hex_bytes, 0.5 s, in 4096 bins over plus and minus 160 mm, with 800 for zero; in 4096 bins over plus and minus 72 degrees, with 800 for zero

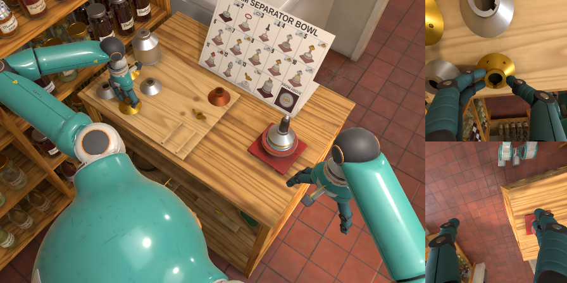R 235 739 296, 0 100 0, -64 0 77, 126, tips 0 -75 146, 12 74 147, -12 74 147. L -286 971 763, 0 100 0, 69 0 -72, 34, tips 0 26 145, 12 -26 146, -12 -25 147. Base. Camera 1814, 0 85 52, 100 0 0

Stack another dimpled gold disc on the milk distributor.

800800800800800800000800800800800800800800800800805806709800800800E118007B07EC8008467EE8008407EA800800800
